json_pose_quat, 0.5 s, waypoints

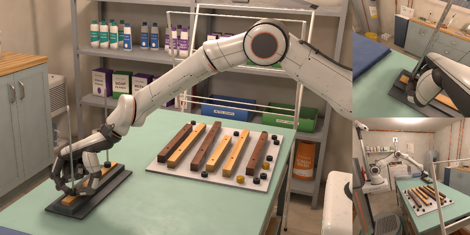R 848 147 35, -2 35 -94, 100 7 1, 8, tips 25 45 154, 25 85 156, 9 64 89, -14 61 80, -31 59 72. Base. Camera 221 1047 664, 32 -88 -34, -94 -35 2
{"arm": {"position": [0.848, 0.147, 0.035], "rotation": [0.126, -0.672, -0.719, -0.122], "gripper": 0.008, "thumb": [0.025, 0.045, 0.154], "index": [0.025, 0.085, 0.156], "middle": [0.009, 0.064, 0.089], "ring": [-0.014, 0.061, 0.080], "little": [-0.031, 0.059, 0.072]}, "base": [0.000, 0.000, 0.000]}

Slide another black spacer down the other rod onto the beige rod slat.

{"arm": {"position": [0.839, 0.119, 0.062], "rotation": [0.125, -0.673, -0.719, -0.121], "gripper": 0.020, "thumb": [0.024, 0.038, 0.154], "index": [0.024, 0.095, 0.156], "middle": [0.009, 0.062, 0.102], "ring": [-0.014, 0.057, 0.091], "little": [-0.031, 0.057, 0.078]}}
